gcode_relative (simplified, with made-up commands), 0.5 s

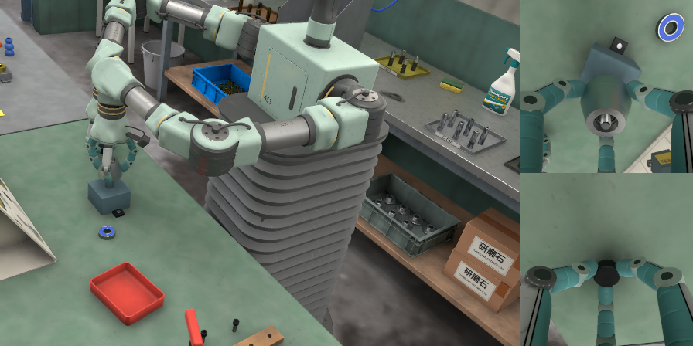R 443 -292 23, 0 0 -100, 82 -58 0, 21, tips 0 -19 145, 16 10 146, -16 8 146. L 513 -73 102, -1 0 -100, 50 87 0, 49, tips 0 32 146, 28 -16 146, -28 -16 146. Base. Camera 942 969 874, -54 -64 -54, -82 55 18

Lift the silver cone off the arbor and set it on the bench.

T1 G91 G1 X0.7 Y-0.1 Z2.8 A0.0 B0.0 C0.0 S27.5
T1 M100 (thumb) -1.0 -28.9 14.9
T1 M100 (index) 33.2 20.8 24.7
T1 M100 (middle) -32.6 19.1 21.5
T2 G91 G1 X-0.7 Y-0.5 Z34.0 A0.0 B0.0 C0.0 S33.0
T2 M100 (thumb) 0.0 -7.5 -5.2
T2 M100 (index) -8.1 4.6 -7.2
T2 M100 (middle) 8.5 5.3 -7.3
